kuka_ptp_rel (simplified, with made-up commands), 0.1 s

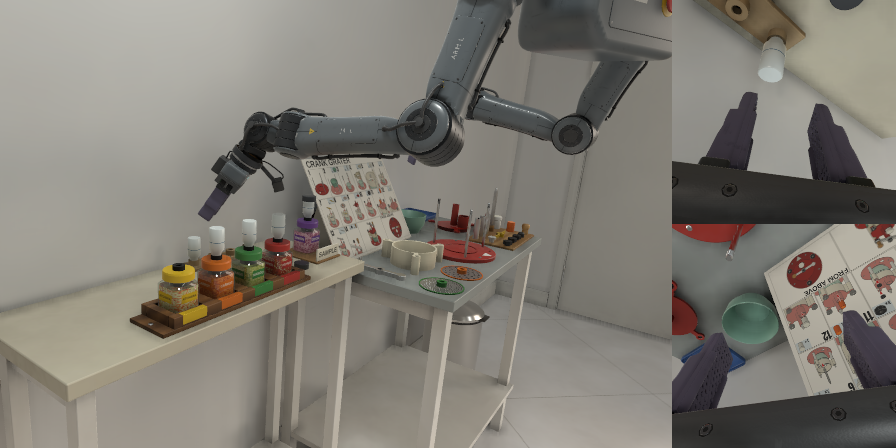R joints 17 0 -24 92 2 -93 22, 546 -85 1052, 28 0 -96, 0 100 0, 94. L joints -7 18 26 87 -1 -62 39, 415 622 960, 29 46 -84, -85 52 -1, 44. Torso joints 645. Base. Camera -638 964 1220, 82 -52 -24, -52 -85 7

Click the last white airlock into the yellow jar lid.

L: PTP_REL {A1 3.57, A2 0.55, A3 0.46, A4 -5.63, A5 -1.39, A6 -0.18, A7 -0.56}
